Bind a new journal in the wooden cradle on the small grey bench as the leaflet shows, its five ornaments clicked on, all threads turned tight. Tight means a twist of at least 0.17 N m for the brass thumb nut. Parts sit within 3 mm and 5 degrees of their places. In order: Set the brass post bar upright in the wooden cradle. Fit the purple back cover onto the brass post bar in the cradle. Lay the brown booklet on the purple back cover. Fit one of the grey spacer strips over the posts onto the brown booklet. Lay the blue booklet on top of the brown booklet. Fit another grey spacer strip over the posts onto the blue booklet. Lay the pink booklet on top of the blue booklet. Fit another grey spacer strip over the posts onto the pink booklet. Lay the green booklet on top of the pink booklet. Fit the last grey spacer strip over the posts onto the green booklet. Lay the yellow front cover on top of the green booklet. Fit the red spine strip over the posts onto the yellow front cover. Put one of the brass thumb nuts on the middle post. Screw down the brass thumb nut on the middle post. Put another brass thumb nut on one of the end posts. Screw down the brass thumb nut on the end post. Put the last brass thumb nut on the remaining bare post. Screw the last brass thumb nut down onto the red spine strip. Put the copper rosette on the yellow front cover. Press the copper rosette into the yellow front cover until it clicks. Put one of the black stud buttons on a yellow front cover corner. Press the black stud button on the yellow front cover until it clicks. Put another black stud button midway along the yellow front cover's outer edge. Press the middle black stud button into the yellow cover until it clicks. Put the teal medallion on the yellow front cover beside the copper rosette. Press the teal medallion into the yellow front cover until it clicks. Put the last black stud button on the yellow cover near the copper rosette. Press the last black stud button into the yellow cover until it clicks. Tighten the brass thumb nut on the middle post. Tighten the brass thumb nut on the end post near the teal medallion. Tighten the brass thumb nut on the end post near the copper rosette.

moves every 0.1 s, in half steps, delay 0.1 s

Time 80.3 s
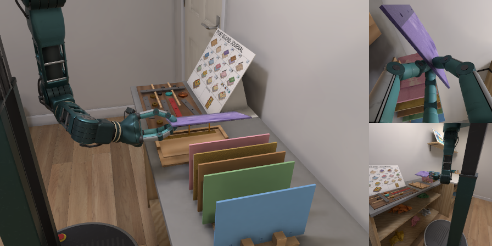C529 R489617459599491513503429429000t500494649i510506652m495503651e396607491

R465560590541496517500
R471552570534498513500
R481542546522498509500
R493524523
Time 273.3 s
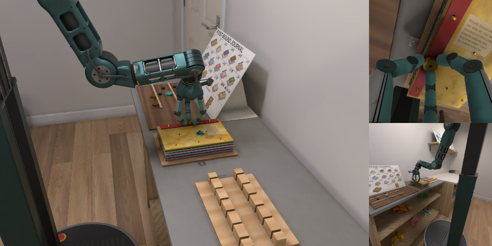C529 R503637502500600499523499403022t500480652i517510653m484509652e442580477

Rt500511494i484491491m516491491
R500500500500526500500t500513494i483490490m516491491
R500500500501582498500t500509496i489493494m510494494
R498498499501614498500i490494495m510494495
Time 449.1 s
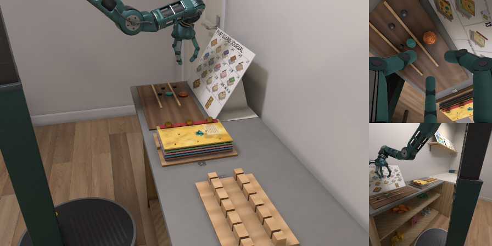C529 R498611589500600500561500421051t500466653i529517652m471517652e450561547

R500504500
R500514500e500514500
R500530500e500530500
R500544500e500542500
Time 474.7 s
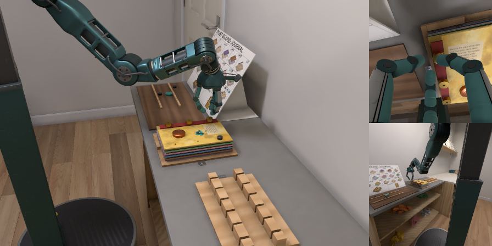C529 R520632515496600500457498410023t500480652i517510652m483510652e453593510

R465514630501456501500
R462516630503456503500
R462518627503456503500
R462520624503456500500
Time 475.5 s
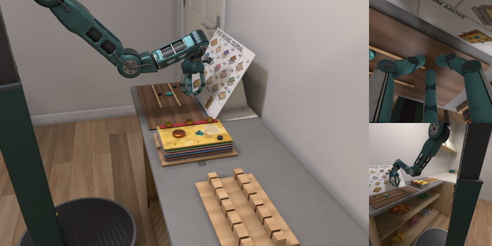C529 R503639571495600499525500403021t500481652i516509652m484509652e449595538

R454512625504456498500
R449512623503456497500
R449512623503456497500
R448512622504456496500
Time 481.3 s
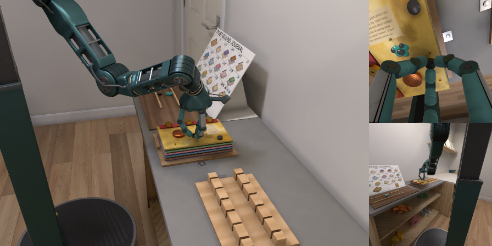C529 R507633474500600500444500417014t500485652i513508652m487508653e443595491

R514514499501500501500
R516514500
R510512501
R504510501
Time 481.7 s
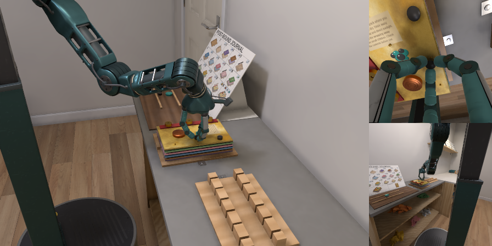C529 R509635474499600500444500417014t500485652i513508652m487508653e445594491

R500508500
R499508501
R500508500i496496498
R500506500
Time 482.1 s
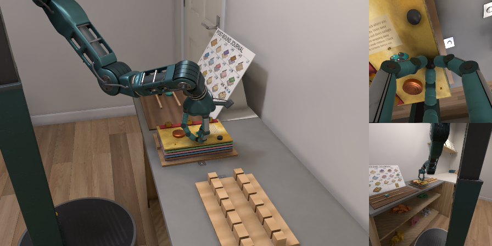C529 R510637474499600500444500417014t500485652i513508652m487508653e445594491

hold
hold
Rt500501499i498498499m502499499
Rt500501500i500500501m501500500
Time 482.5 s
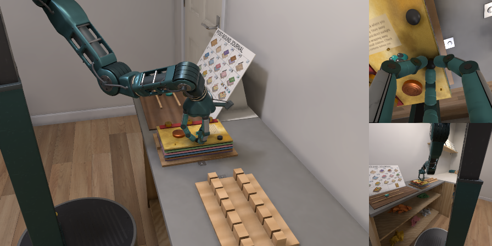C529 R510637474499600500444500417014t500485652i513508652m487508653e445594491

Rt500499500i501501500m499501500
Rt500498500i501501500m498501500
Rt500497500i502501499m498501500
Rt500497500i503501500m498501500
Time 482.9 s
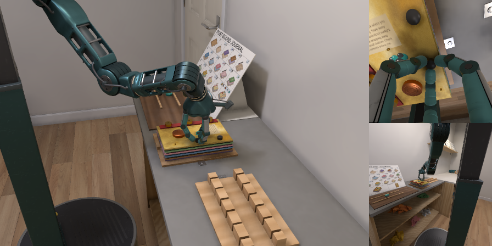C529 R510637474499600500444500417016t500484652i515508653m485509653e445594491

Ri502501500m498501500
Rt500498500
R500492500
R500480500499500499500
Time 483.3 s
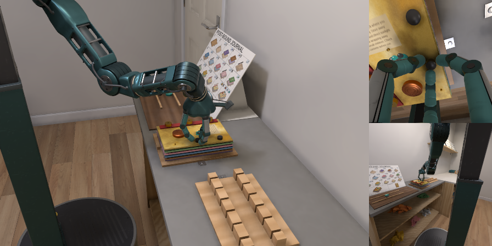C529 R510638474499600500444500417022t500481652i517510653m483510653e445594492

R500478500t500505500i495497500m505497500
R500488500t500505500
Rt500505500i495497500m505497500
Rt500505500i495497499m505497499
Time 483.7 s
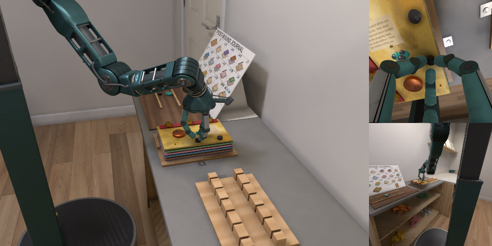C529 R510634474500600500444500417014t500485652i513508653m487508653e445594491

Rt500505500i495497500m505497500
Rt500505500i495497500m505497500
Rt500505500i496498500m505497500
Rt500505500i495497500m505497500
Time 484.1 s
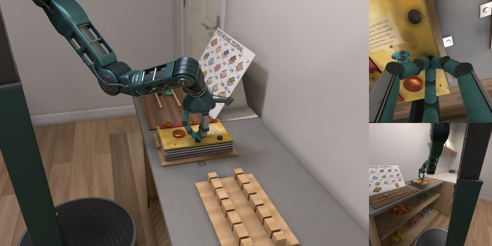C529 R510634474500600500444500417002t500490652i508505653m492505653e445594491

R500502500t500502500i498499499m502499499
R500506500t500504497i493496496m507496496
R500508500t500505497i493496496m508496496
R500510500
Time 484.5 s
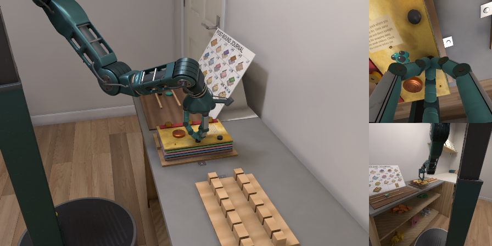C529 R510635474500600500444500417000t500492653i507504653m493504653e445594491

R499512501
R499514501
R499518501t500505498
R499522501
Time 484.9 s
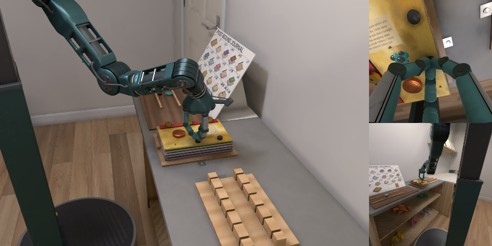C529 R510635474501600499444500417000t500492653i507504653m494504653e445594491

hold
Rm506497497
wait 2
R498502517501500501500t500502498i496498497m504498497
R497486537t500494499i504502499m496503499
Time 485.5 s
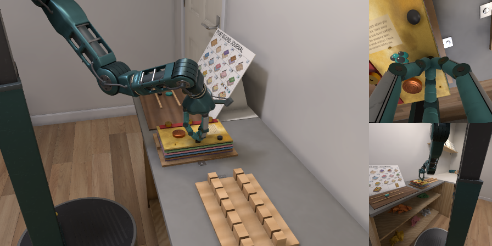C529 R510635473501600499444500417000t500492653i507504653m494504653e445594491

R494478573501498499500t500485500i512507499m487508500
R492476600t500483500i515509500m484509500
R483484619501496499500
R481492624501494499500
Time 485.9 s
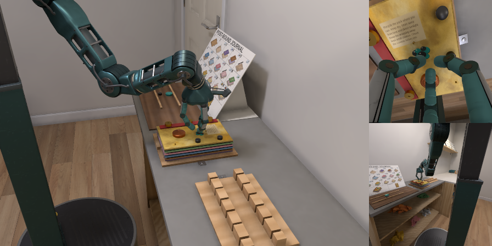C529 R509632486501600499445500417022t500480652i516509652m484509652e443598498

R478498625500492500500i502501500m498501500
R475504625500490503500
R471508624500488503500
R468512624500488503500
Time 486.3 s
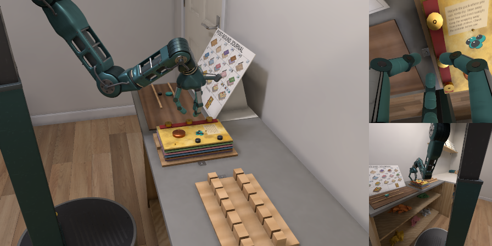C529 R504631512501600499449500414035t500474652i522513653m478513652e438604511

R466514622502488504500
R465518621502488504500
R465520621501488501500
R463520620501488501500
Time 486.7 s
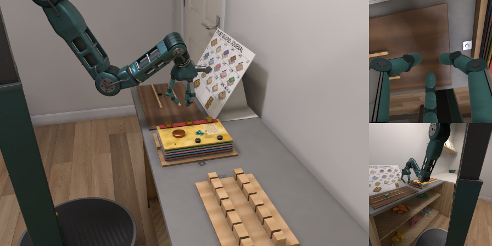C529 R497634538499600499457499410035t500474652i522513652m478513652e433608521

R463520620503490500500
R462520621503490500500
R460522620503490500500
R460520620501490499500
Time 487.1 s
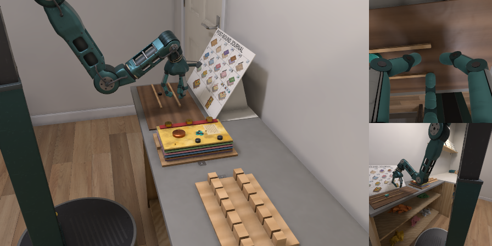C529 R490638563499600500464499407035t500474652i522513652m478513652e427610530

R460518620501490499500
R463516611503490500500
R475510571503492500500
R490504526
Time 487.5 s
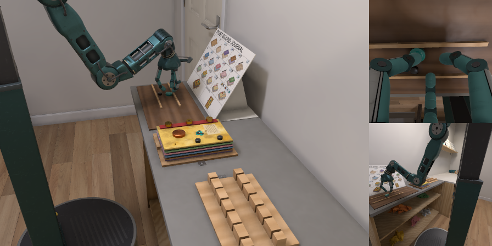C529 R481642588499600500471500404035t500474652i522513652m478513652e425609539

hold
hold
hold
hold
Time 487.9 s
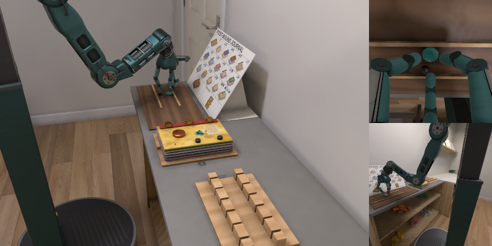C529 R480643591499600501473500404035t500474652i522513652m478513652e424609540

R462504501509500508500
R429510501515502516500
R433520497512502513500
R463524499507500507500
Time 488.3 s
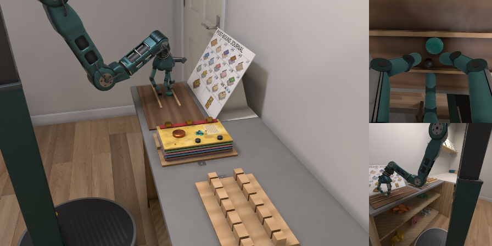C529 R473644591494600506472504404035t500474652i522513652m478513652e420611537

R485524502504500504500
R495520503
R500512506
R498504509
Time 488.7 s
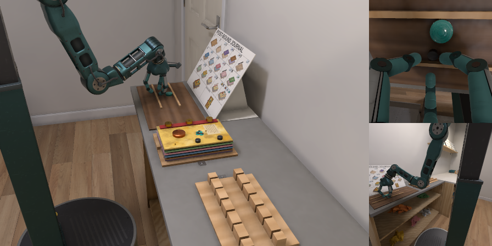C529 R468648592491599510471507404035t500474652i522513652m478513652e416613534

R498500511
R496498510
R499494507
R503488503t500499500i501501500m499501500
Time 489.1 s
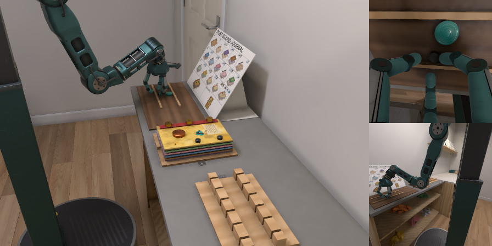C529 R467649593491599510472507404035t500474652i522513652m478513652e416613535

R510478498497500497500
R522470493494500495500
R550468488488500489500
R573472484485500484500
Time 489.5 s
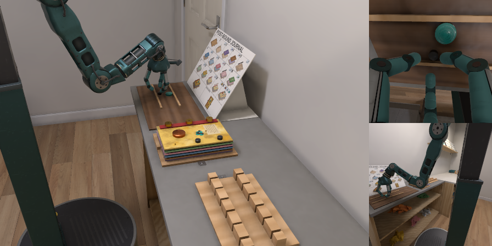C529 R469645593492599508472505404037t500473652i523513653m477513652e418612537

R556484488488500489500
hold
R501498499499500499500
R497498500
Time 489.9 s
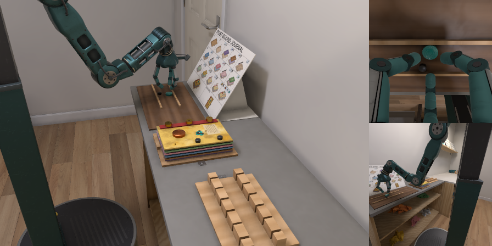C529 R480641591499600500472500404037t500473652i523513653m477513652e425609540

hold
hold
hold
R501516501500498500500
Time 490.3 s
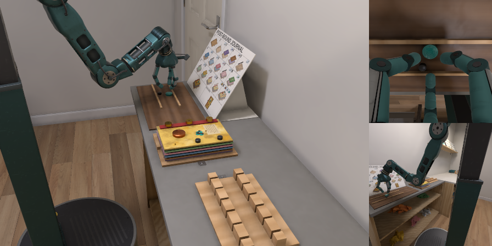C529 R480641591500600500472500404037t500473652i523513653m477513652e424609540

R501530501
R501536499
R501534499
R500528500
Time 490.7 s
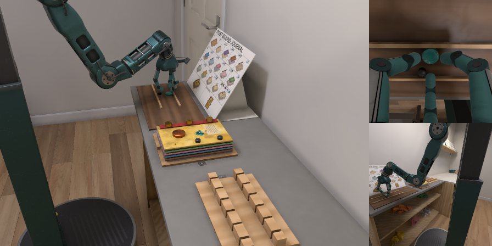C529 R480646591500600500473500404037t500473652i523513653m477513652e423609540

R500522500
hold
R500504500
hold
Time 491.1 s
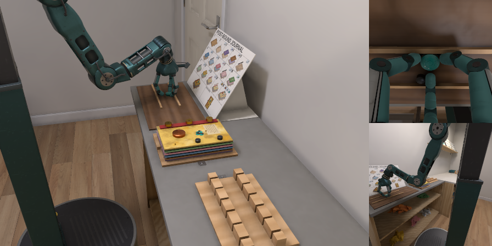C529 R480650591500600500473500404036t500473652i522513652m477513652e422610539

hold
Rt500501500i498499500m502499500
Rt500503499i496498499m504498499
hold
Rt500500501i501501500m499500500
Ri502501501m498501501
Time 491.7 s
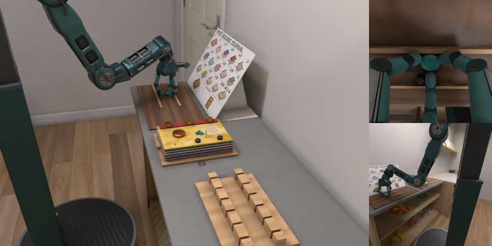C529 R480650591500600500473500404032t500475652i521512652m480512652e422610539

hold
hold
hold
Rt500505500i496498500m504498500
hold
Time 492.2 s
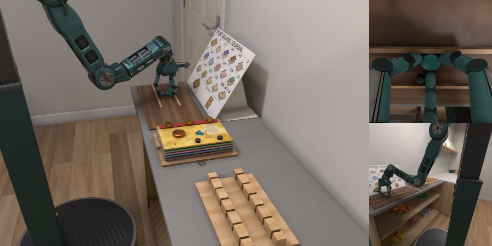C529 R480650591500600500473500404034t500475653i522513652m478513652e422610539

Rt500501500i499499500m501500500
R500504500t500503498i496498498m502499498
hold
Rt500505499i494497498m504498499
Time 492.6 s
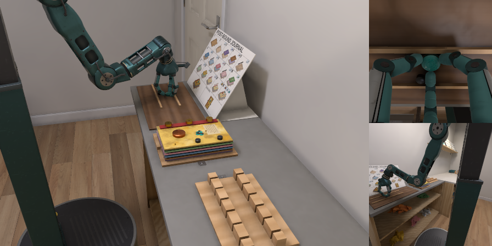C529 R480650591500600500473500404030t500477652i521512652m481511651e422610539

hold
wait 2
R501490499
R504478493
R511466475500502500500
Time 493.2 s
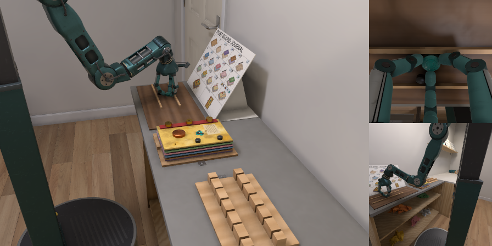C529 R480649591500600500473500404028t500477653i521512652m483510652e422610539

R520462453500504500500
R531464426500506500500
R541468403500508500500
R544474390500508500500
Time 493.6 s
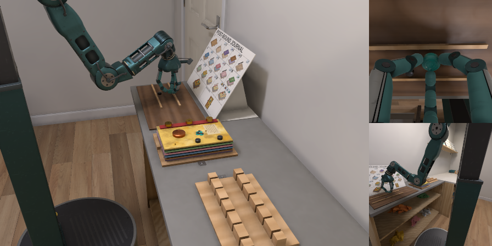C529 R484642582500600500470500405028t500477653i521512652m483510652e425610536

R544478387500508500500
R541480387499508501500
R541480387499508501500
R541478387499508499500
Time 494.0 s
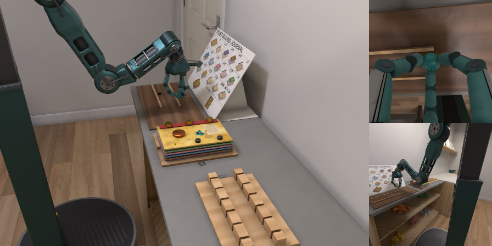C529 R493637559500600501465501406028t500477653i521512652m483510652e429609528

R541474387500508497500
R540472388500510497500t500504498m503499498
R540472388500510497500
R537476386500510497500
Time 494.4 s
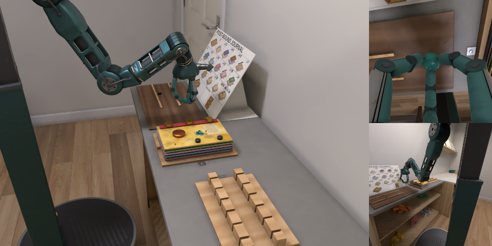C529 R502632535501600502459502409028t500477653i521512652m483510652e436606520

R536482385500508497500
R531494383500506500500m503500500
R527506382499504501500
R521520383496502504500m503500499
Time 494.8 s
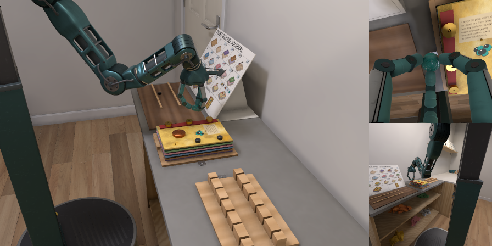C529 R509629511503600502454503411028t500477653i521512652m483510651e442601509

R516528394496500504500
R509522433
R504508474497500500500m503500499
Rm503500499
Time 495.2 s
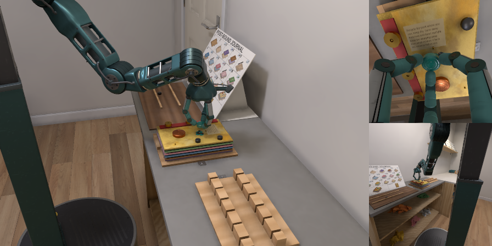C529 R512633490500600501453501412028t500477653i521512652m483510651e446596499

Rm503500499
R499500501m503500499
Rm503500499
R506502500m503500499
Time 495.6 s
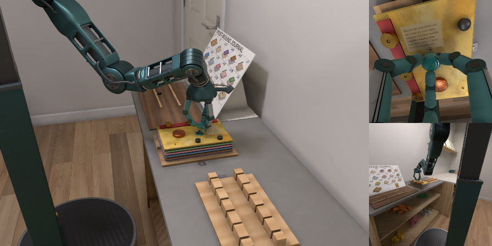C529 R512633490500600500453500412028t500477653i521512652m483510651e446596499

R517508502501500501500m503500499
R521510503m503500499
R519512503m503500499
R511512502m503500500
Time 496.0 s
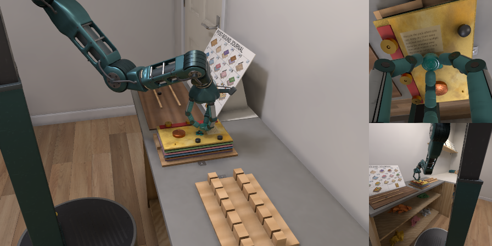C529 R515635490499600500453500412028t500477653i521512652m483510651e448594499

R504510501m503500500
R500508500m503500499
R500508500
R500508500
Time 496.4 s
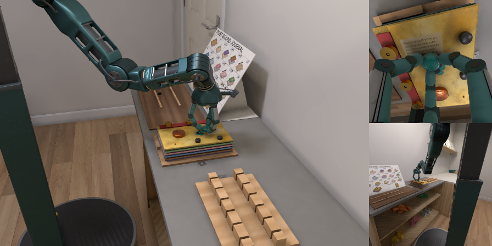C529 R517637490499600500453500412028t500477653i521512652m483510652e449594499

hold
hold
hold
hold
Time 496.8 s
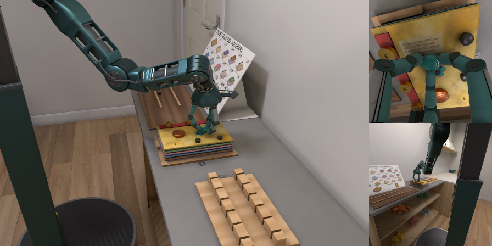C529 R517638490499600500453500412028t500477653i521512652m483510651e449594499

Rt500502499i498499499m501500499
Rt500499500i499500500m500500501
Ri501500500m499500500
Rt500498500i501501500m498501500
Rt500498500i502501500m498501500
Rt500498500i502501500m497502500
Rt500498500
